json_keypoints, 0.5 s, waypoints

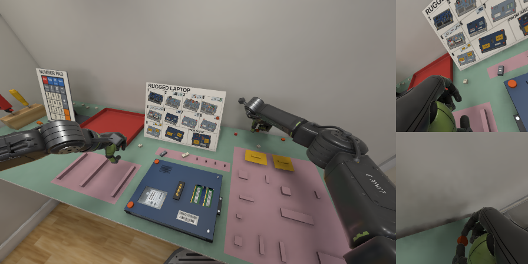R 655 -329 824, 0 0 -100, 42 -91 0, 6, tips 18 32 106, 18 61 108, 6 43 68, -10 41 61, -21 40 55. L 430 300 906, -1 1 -100, -100 -1 1, 15, tips 17 -25 107, 18 -68 108, 6 -44 74, -10 -40 66, -21 -39 60. Base. Head 0 42. Camera 106 1 1319, 74 0 -67, 0 -100 0
{"right": {"points": [655.4, -329.6, 944.5, 650.1, -317.4, 824.5, 660.8, -340.8, 824.4], "thumb": [17.6, 31.6, 106.2], "index": [17.9, 61.4, 108.1], "middle": [6.2, 43.4, 68.1], "ring": [-9.8, 40.7, 60.5], "little": [-21.4, 40.4, 54.7]}, "left": {"points": [431.2, 299.1, 1026.0, 412.2, 299.6, 906.2, 447.7, 299.9, 905.8], "thumb": [17.5, -25.2, 106.6], "index": [17.6, -67.9, 108.0], "middle": [6.5, -43.5, 74.5], "ring": [-9.6, -40.5, 65.8], "little": [-20.9, -39.4, 59.8]}, "base": [0.0, 0.0, 0.000], "head": [0.000, 0.734]}

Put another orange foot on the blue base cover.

{"right": {"points": [507.1, -192.1, 952.5, 501.0, -182.8, 832.4, 512.4, -203.0, 832.5], "thumb": [17.5, 32.6, 105.4], "index": [18.0, 57.6, 106.3], "middle": [6.2, 44.4, 67.1], "ring": [-9.8, 41.7, 59.5], "little": [-21.4, 40.4, 53.7]}, "left": {"points": [431.2, 299.3, 1025.9, 412.2, 299.8, 906.1, 447.9, 300.0, 905.8], "thumb": [17.6, -25.8, 106.9], "index": [17.6, -68.0, 108.0], "middle": [6.5, -43.5, 74.6], "ring": [-9.6, -40.2, 65.3], "little": [-20.7, -39.4, 59.9]}, "base": [0.0, -0.1, 0.000]}
